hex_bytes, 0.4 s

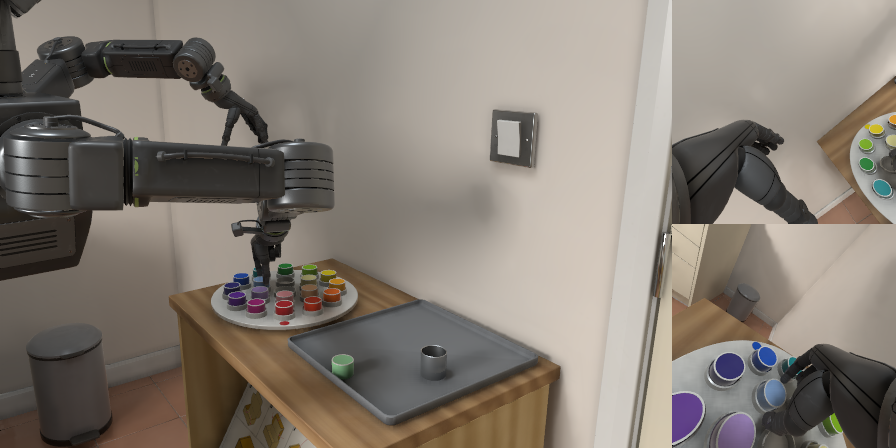R -157 433 1163, 0 100 0, -35 0 94, 26, tips 13 13 104, 13 65 105, 6 37 54, -8 35 49, -19 35 44. L -201 178 1300, 0 100 0, -82 0 -58, 81, tips 13 10 103, 18 -89 104, 3 -90 105, -11 -90 102, -24 -88 86. Base. Camera 481, 0 27 96, 100 1 0

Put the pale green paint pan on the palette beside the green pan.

7943EA74D800800800A788008008008008008008007FD84C80180782E8097EB823800800800800800800000800800800800800800800800800800800800800800800800800800
